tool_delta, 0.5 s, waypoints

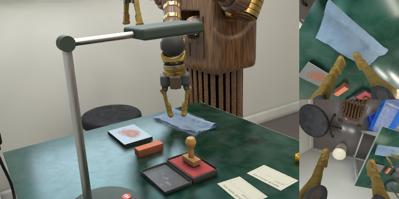R -72 107 1324, 0 100 0, 49 0 -87, 100. L 61 359 979, 2 100 -1, 100 -2 -4, 23. Camera 1169, -2 31 95, 100 7 0

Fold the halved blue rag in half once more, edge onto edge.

R500500500500500500500 L579468499499498576508
